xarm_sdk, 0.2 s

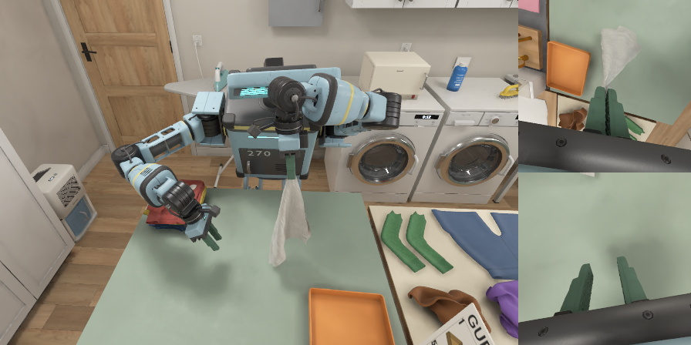R 496 -165 108, 4 44 -90, 100 -1 5, 32. L 486 61 392, 15 11 -98, -99 0 -15, 2. Base. Camera 1082 24 869, -78 -6 -62, -7 100 -1
right.set_servo_cartesian([495.6, -164.6, 108.1, 177.1, -26.0, 91.0])
right.set_gripper_position(247)
left.set_servo_cartesian([485.7, 61.0, 392.3, -171.4, 6.1, -89.4])
left.set_gripper_position(16)
base.move(0.0, 0.0, 0.0)

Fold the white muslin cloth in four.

left.set_gripper_position(34)
base.move(-0.1, 0.0, 0.0)
